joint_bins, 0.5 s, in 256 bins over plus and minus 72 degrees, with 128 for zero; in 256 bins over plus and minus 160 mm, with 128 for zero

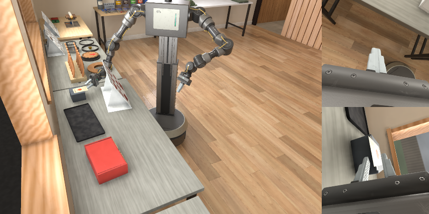R joints 9 41 -74 35 64 -3 7, 465 -623 83, 95 -30 -11, 8 -11 99, 30. L joints 58 43 -94 104 -29 -31 83, 521 169 161, 42 -39 -82, -68 -73 0, 0. Torso joints 929. Base. Camera 2139 267 1125, -81 -12 -57, -16 99 3

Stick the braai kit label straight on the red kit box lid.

130 131 127 134 126 126 125 32 128 128 128 128 128 128 128 3 128 128 128 128
